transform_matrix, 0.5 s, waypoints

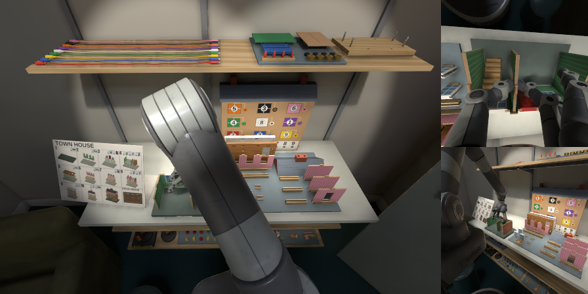R 571 92 124, 4 11 -99, 28 95 12, 0, tips 0 -12 175, 30 94 177, 0 11 177, -30 95 176. Base. Camera 18 133 890, 68 -21 -70, -30 -96 0
matrix: -0.958 0.284 0.038 0.571 0.286 0.952 0.112 0.092 -0.005 0.119 -0.993 0.124; gripper: 0.000; thumb: 0.000 -0.012 0.175; index: 0.030 0.094 0.177; middle: 0.000 0.011 0.177; ring: -0.030 0.095 0.176
base: 0.000 0.000 0.000

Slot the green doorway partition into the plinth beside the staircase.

matrix: -0.958 0.284 0.038 0.571 0.287 0.951 0.112 0.092 -0.004 0.118 -0.993 0.120; gripper: 0.002; thumb: 0.000 -0.014 0.175; middle: 0.000 0.013 0.177
